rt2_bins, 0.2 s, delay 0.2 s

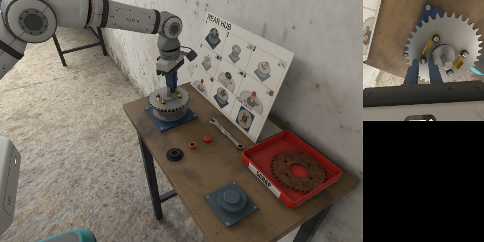R 730 162 96, -1 0 -100, -76 -65 0, 18. Base. Camera 498 -594 605, 25 72 -65, 93 -36 -4

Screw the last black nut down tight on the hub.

0 129 126 127 128 128 205 234 128 128 128
